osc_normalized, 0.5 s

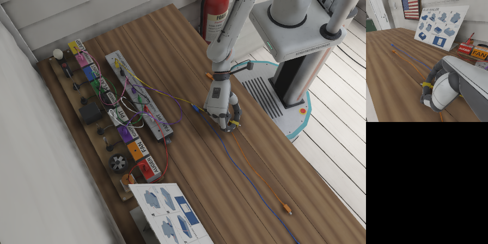R 457 377 19, -34 44 -83, 78 63 1, 1, tips 24 50 154, 26 81 156, 9 62 94, -14 58 84, -30 58 76. Base. Camera 834 835 1119, -15 -44 -89, -94 34 0

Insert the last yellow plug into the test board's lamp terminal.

[0.004, -0.002, 0.039, 0.000, 0.000, 0.000, 1.00, 0.000, 0.000, 0.000, 0.000, 0.000, 0.000, 0.000, -0.005, 0.010, 0.003, -0.005, 0.008, -0.003, -0.008, 0.002, 0.000, 0.000, 0.000]
